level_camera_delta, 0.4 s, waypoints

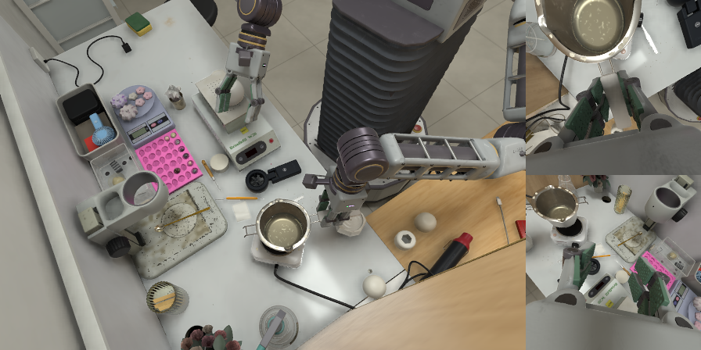R -119 647 484, -30 70 -65, -91 0 42, 68. L 92 744 250, -15 98 -12, -18 10 98, 26. Camera 1659, -8 90 43, 100 9 0

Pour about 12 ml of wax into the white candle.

R500500500 L538494470484522503474
